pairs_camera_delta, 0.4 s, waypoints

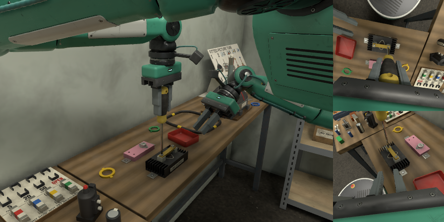R 105 52 742, -65 74 -16, -53 -29 80, 24. L -11 -6 650, -1 94 35, -59 28 -76, 31. Camera 414, 0 -94 -35

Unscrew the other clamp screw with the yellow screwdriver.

R: position x=+0 y=+0 z=+0 | L: position x=+1 y=+2 z=+2 rotation rx=+0.7 ry=-46.1 rz=-17.1 grip=-31
